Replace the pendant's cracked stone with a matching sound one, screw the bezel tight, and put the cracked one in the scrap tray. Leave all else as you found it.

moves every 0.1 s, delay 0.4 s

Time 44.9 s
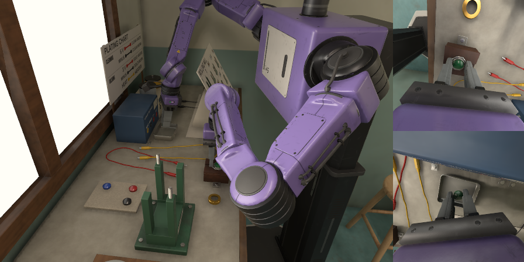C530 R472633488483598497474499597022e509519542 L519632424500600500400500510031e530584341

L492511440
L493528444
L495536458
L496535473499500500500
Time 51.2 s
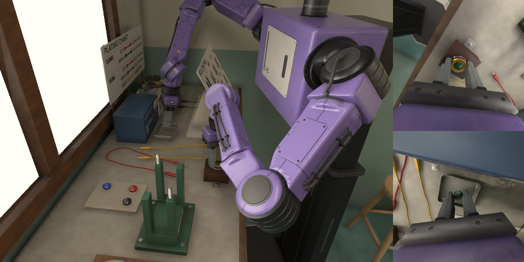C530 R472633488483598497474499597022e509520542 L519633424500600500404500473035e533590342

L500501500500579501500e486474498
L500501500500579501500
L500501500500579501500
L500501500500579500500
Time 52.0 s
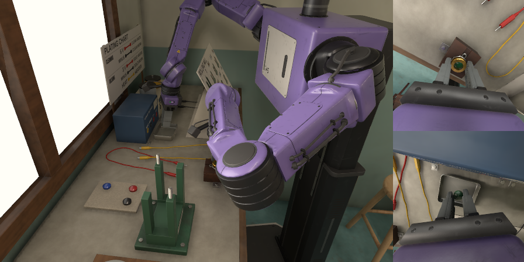C530 R472633488483598497474499597022e509520542 L519633424500600500481500598035e523573340

L500501500500579500500
L500501500500579500500e490473508
L500501500500579500500
L500501500500579500500
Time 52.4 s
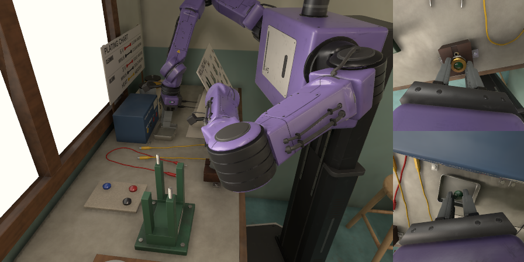C530 R472633488483598497474499597022e509520542 L519633424500600500560500580035e519564341

L500501500500580500500
L500501500500580500500e493475509
L500501500500580500500
L500501500500579500500
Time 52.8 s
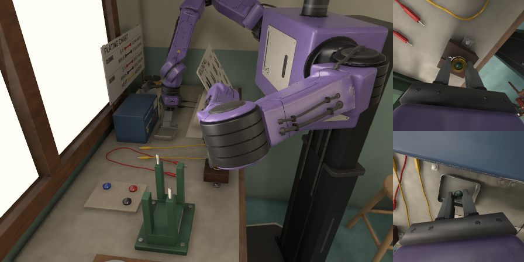C530 R472633488483598497474499597022e509520542 L519633424500600500600500509035e516555343

L500501500500579500500
L500501500500579500500
L500501500500580500500e496475514
L500501500500580500500
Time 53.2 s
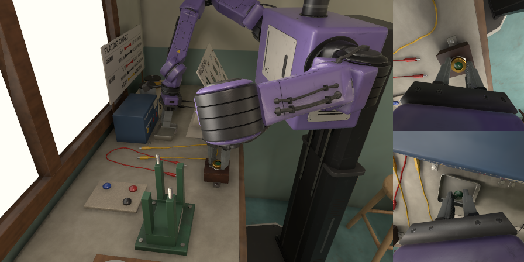C530 R472633488483598497474499597022e509519542 L519633424500600500574500432035e513547346

L500501500500580500500
L500501500500579500500
L500501500500574501500
L500501500500566501500e499483513
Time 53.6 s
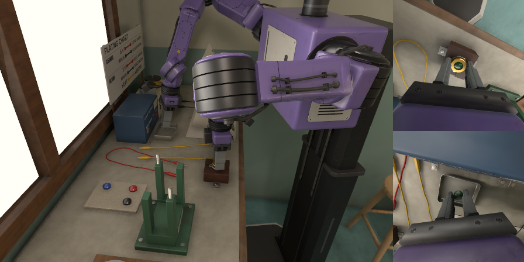C530 R472633488483598497474499597022e509519542 L519633424501600500499500400035e512539350

L500501500500546501500
L500501500500527500500
hold
hold
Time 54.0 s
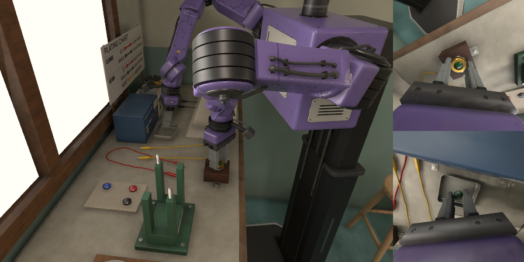C530 R472633488483598497474499597022e509520542 L519633424500600500427500432035e511531355

hold
hold
L500501500500500500514
L500501500500499500509
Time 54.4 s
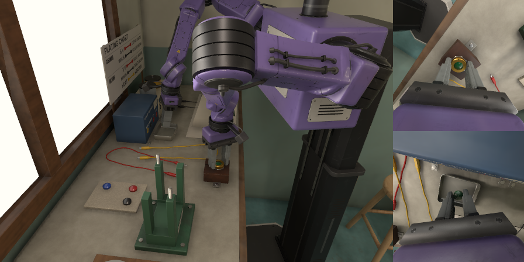C530 R472633488483598497474499597022e509519542 L519633424500600500409500458035e511528357

hold
hold
L500500500500498500500
L500500500500486500500
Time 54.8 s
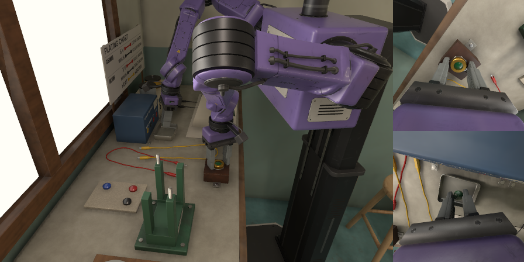C530 R472633488483598497474499597022e509519542 L519633424500600500409500459049e511528357

L500500500500470500500
L500500500500451500500
L500500500500436500500
L500500500500427500500e501522487
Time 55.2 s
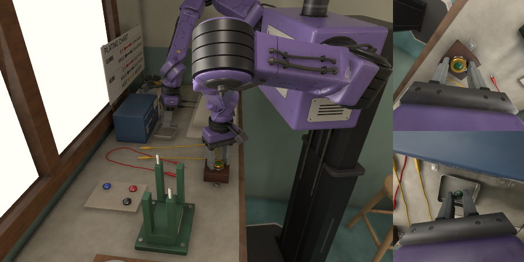C530 R472633488483598497474499597022e509519542 L519633424500600500410500457044e511529357

L500500500500423500500
L500500500500421500500
L500500500500421500500e504527485
L500500500500421500500
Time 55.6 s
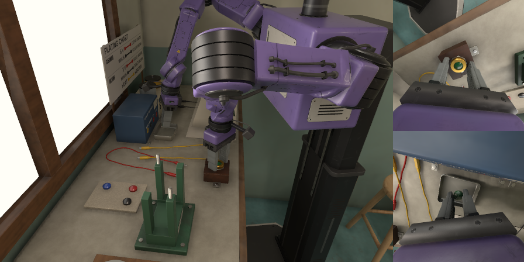C530 R472633488483598497474499597022e509519542 L519633424500600500441500420044e511532355

L500500500500421500500
L500500500500420500500
L500500500500420500500e507529487
L500500500500420500500
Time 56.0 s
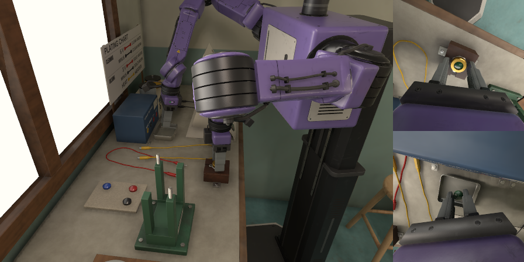C530 R472633488483598497474499597022e508519541 L519633424501600500519500402044e511539350

L500500500500421500500
L500500500500421500500
L501500500500421500500e509528493
L501500500500421500500
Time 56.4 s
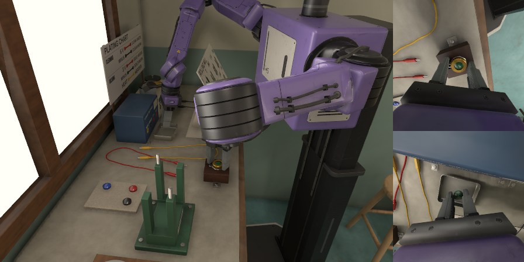C530 R472633488483598497474499597022e509520542 L518633424501600500586499448044e513547346

L500500500500420500500
L500500500500420500500e511529495
L500500500499420500500
L500500500499421500500
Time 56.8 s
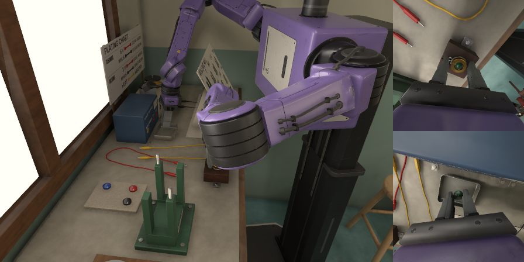C530 R472633488483598497474499597022e509520542 L519633424501600501596499528044e516555343

L500500500499421500500e512529499
L500500500500421501500
L500500500500421501500
L500500500500421501500
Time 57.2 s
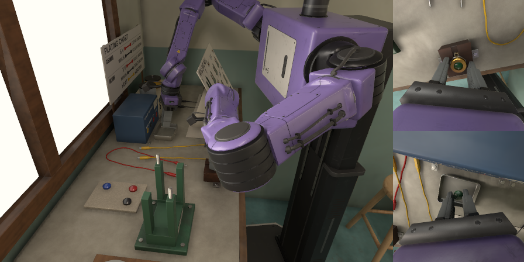C530 R472633488483598497474499597022e509520542 L519633424500600501543499590044e519564341

L500500500500420500500
L500500500500420500500
L500500499500420500500e518530503
L500500499500421500500
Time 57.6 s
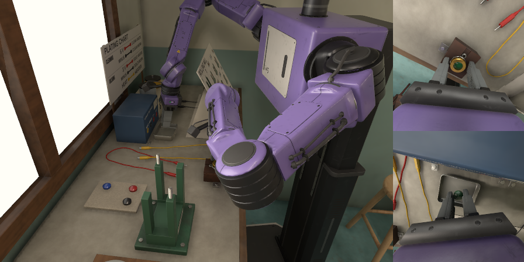C530 R472633488483598497474499597022e509519542 L518633424500600500462500593044e523573340

L501500500500422500500
L501500500500430500500
L500500500500441500500
L500500500500460500500
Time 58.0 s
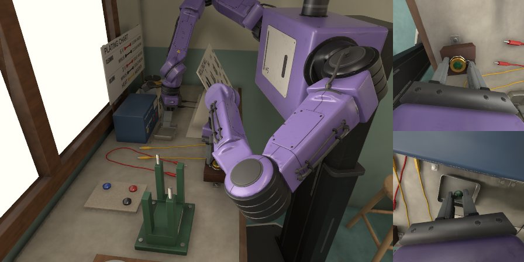C530 R472633488483598497474499597022e509519542 L518633424500600500406500534044e527581341

L500500500500477500500
hold
hold
hold
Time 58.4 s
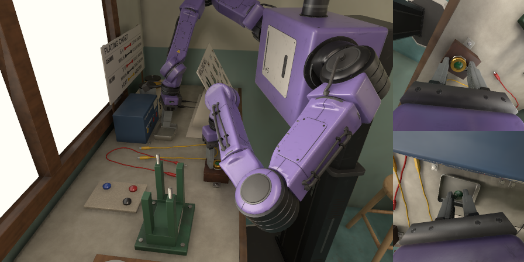C530 R472633488483598497474499597022e509520542 L519633424500600500407500463044e532589342

hold
L500500500500501500460
L500500500500501500460
L500500500500500500465
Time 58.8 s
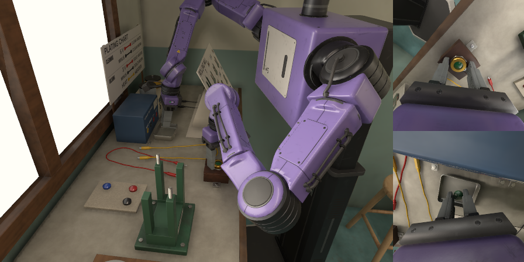C530 R472633488483598497474499597022e509520542 L519633424500600500413500450044e534591343

hold
L500500500500502500500
L500500500500515500500
L500500500500530500500
L500500500500549500500
L500500500500564500500
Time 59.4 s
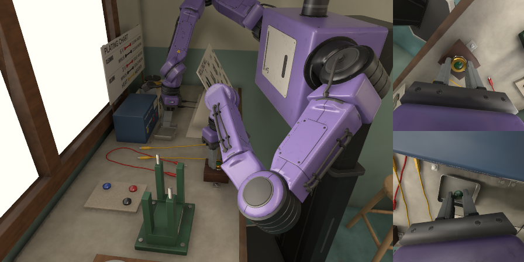C530 R472633488483598497474499597022e509520542 L519633424500600500413500450035e534591343

L500500500500573500500
L500500500500577500500
L499500500500578500500
L499500500500579501500e485474498
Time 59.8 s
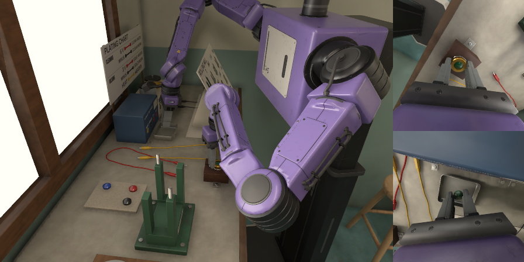C530 R472633488483598497474499597022e509519542 L519633424500600500404500472035e532588342

L499500500500579501500
L499500500500579501500
L499500500500579501500
L499500500500580500500
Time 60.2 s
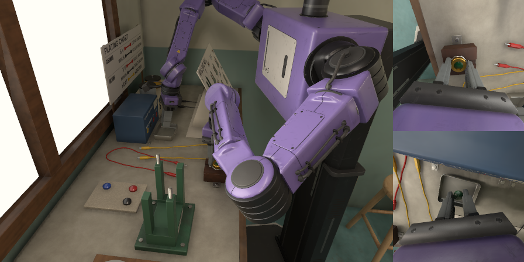C530 R472633488483598497474499597022e509520542 L519633424500600500412500548035e527580341

L499500500500580500500
L499500500500580500500e489474503
L499500500500579501500
L499501501500579501500
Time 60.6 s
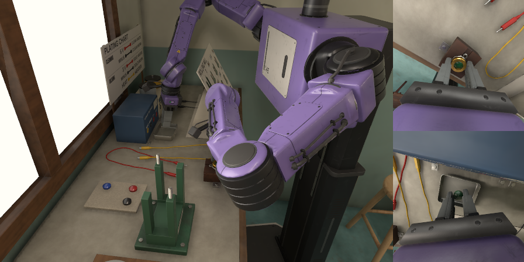C530 R472633488483598497474499597022e509520542 L519633424500600500476500597035e522572340

L499501501500579500500
L499501501500579500500
L500501501500580500500
L500501501501580500500e492472508
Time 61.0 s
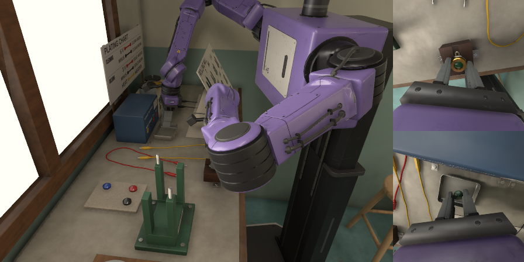C530 R472633488483598497474499597022e509520542 L519633424500600500557500582035e518563341

L500501501501580500500
L500501501500579500500
L500501501500579500500e494476510
L500501500500579500500
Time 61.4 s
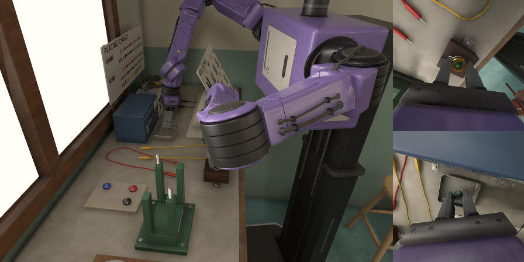C530 R472633488483598497474499597022e509519542 L519633424500600500599500514035e515554344

L500501500500580500500
L500501500500580500500
L500501500500580500500
L500501500500580500500
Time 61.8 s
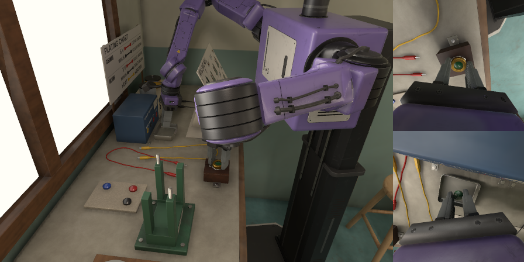C530 R472633488483598497474499597022e509520542 L519633424500600500577500436035e513546347

L500501500500580500500
L500501500500578500500e497479515
L500501500500571501500
L500501500500559501500
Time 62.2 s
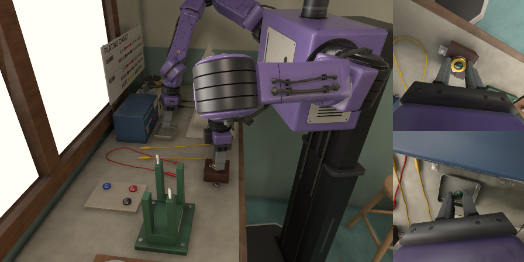C530 R472633488483599497474499597022e509520542 L519633424500600500503500400035e512538350

L500501500500540500500
L500501500499523500500
hold
hold
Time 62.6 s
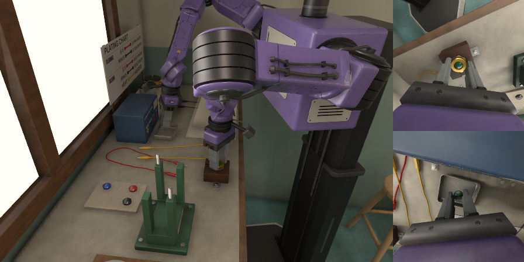C530 R472633488483598497474499597022e509519542 L519633424500600500429500429035e511531355

hold
hold
L500500500500500500500
hold
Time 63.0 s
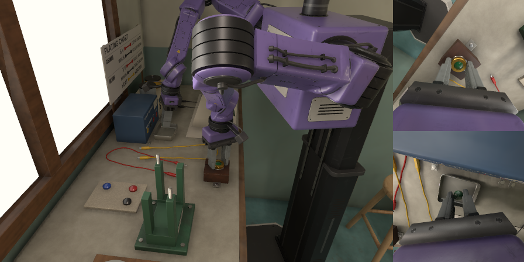C530 R472633488483598497474499597022e508519541 L519633424500600500409500458035e511528357

hold
hold
L500500500500500500515
L500500500500500500509
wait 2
L500500500500499500500
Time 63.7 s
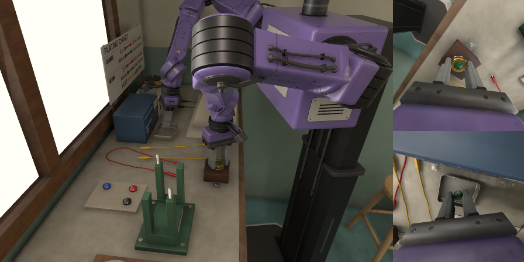C530 R472633488483598497474499597022e509519541 L519633424500600499409500459035e511528358

L500500500500487500500
L500501500500473500500
L500501499500454500500
L500501499500439500500
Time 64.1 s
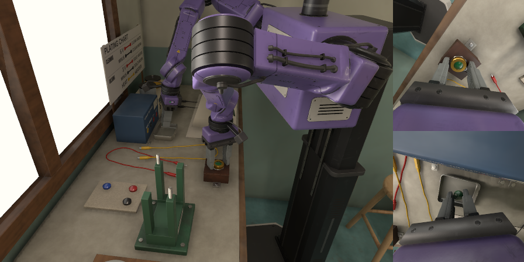C530 R472633488483598497474499597022e509519541 L519633424500600499409500459044e511528358

L500500499500428500500
L500500500500423500500e502525484
L500500500500421500500
L500500500500421501500
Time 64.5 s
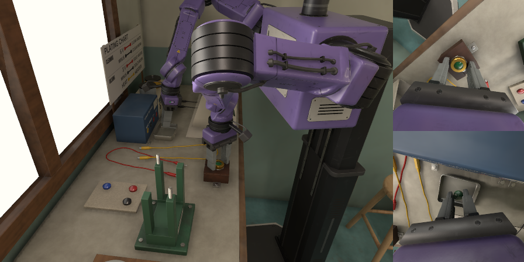C530 R472633488483598497474499597022e509519541 L518633424500600499424500435044e511529356

L500500500500421501500
L500500500500421501500e505528485
L500499501500420500500
L500500500500420500500
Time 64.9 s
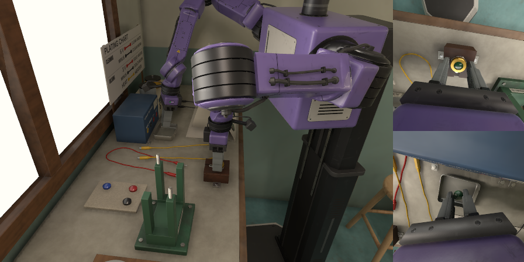C530 R472633488483598497474499597022e509519541 L518633424501600500494500400044e511536352

L500500500500420500500
L501500500500421500500
L501500500500421500500
L500500500500421501500e509528490
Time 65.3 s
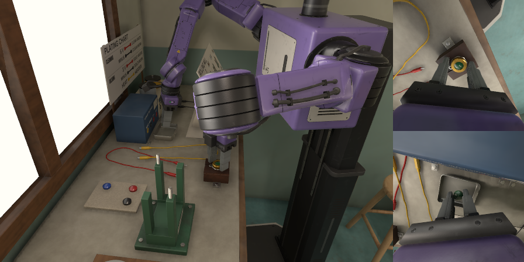C530 R472633488483598497474499597022e509519542 L519633424501600500570499428044e512544348

L500500500500421501500
L500500500500420501500
L500500500500420500500
L500500500500420500500e512530494
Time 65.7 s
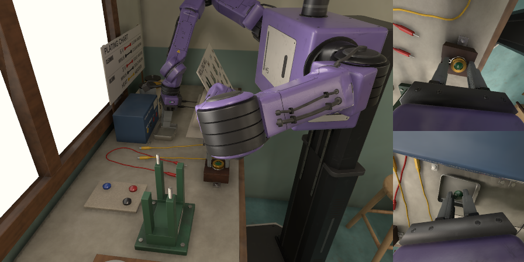C530 R472633488483598497474499597022e509520542 L519633424501600500600499504044e514552344

L500500500500421500500
L500500499500421500500
L500500500500421500500
L501500500500421500500
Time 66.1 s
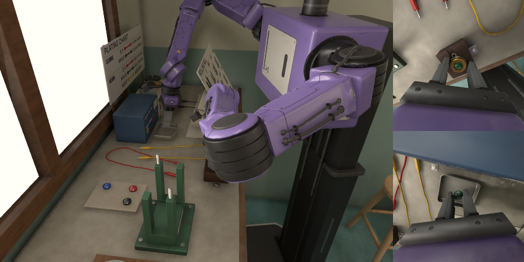C530 R472633488483598497474499597022e508519541 L519633424500600500564500577044e517560342

L500500500500420500500
L500500500500420500500e516530501
L500500499500420500500
L501500499500421500500
